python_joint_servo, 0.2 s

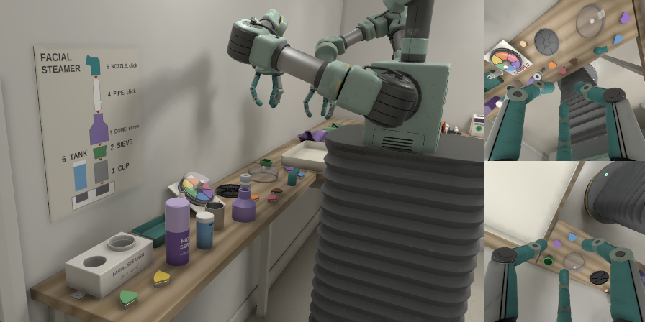R joints -18 129 11 124 -83 73 107, 364 -369 248, 0 0 -100, 0 100 0, 62, tips 0 -39 146, 34 19 146, -34 19 146. L joints 108 5 -82 88 -116 123 -48, 446 -52 320, 0 0 -100, 0 -100 0, 37, tips 0 27 146, 23 -13 146, -23 -13 146. Torso joints 366. Base. Camera -83 1176 502, 43 -86 -28, -89 -46 4
right.servo_j([-0.309, 2.251, 0.194, 2.167, -1.455, 1.275, 1.871])
right.gripper.move(0.062)
right.move_thumb(0.000, -0.039, 0.146)
right.move_index(0.034, 0.019, 0.146)
right.move_middle(-0.034, 0.019, 0.146)
left.servo_j([1.877, 0.094, -1.439, 1.536, -2.019, 2.152, -0.829])
left.gripper.move(0.037)
left.move_thumb(0.000, 0.027, 0.146)
left.move_index(0.023, -0.013, 0.146)
left.move_middle(-0.023, -0.013, 0.146)
torso.move(0.366)
base.move(0.000, 0.000, 0.000)

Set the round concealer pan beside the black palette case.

right.servo_j([-0.323, 2.245, 0.189, 2.141, -1.454, 1.276, 1.846])
right.move_thumb(0.000, -0.038, 0.146)
left.servo_j([1.875, 0.076, -1.449, 1.500, -2.020, 2.149, -0.847])
base.move(0.001, -0.001, -0.002)
